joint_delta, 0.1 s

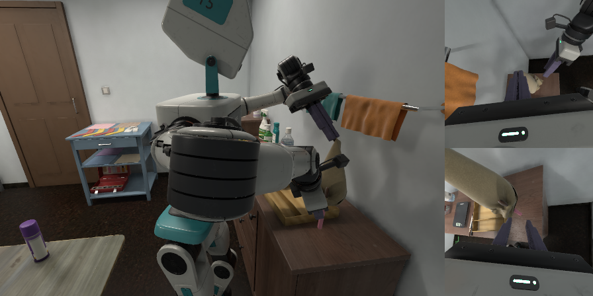R joints 116 54 -123 131 -96 36 -113, 412 -82 197, 28 53 -80, 26 -84 -47, 40. L joints 101 30 -65 120 -101 89 30, 442 5 399, 54 -38 -75, -79 -54 -29, 2. Torso joints 395. Base. Camera 291 -664 588, -26 90 -35, 96 27 -2

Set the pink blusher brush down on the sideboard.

R483524500489531489527500 L500500500500500500501499 B500500500
